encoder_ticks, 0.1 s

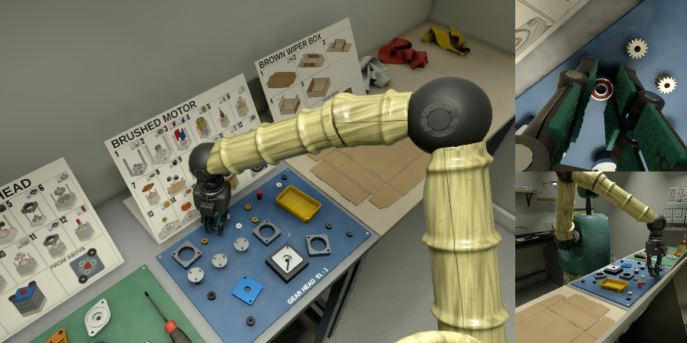R joints 142 10 36 103 -36 -55 84, 701 0 32, 0 0 -100, -58 -82 0, 19. Torso joints 448. Camera 113 147 890, 61 -28 -74, -40 -92 1
3662,2162,2462,3220,1639,1428,3000,19,448

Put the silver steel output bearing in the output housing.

3693,2182,2469,3236,1646,1405,2989,14,448
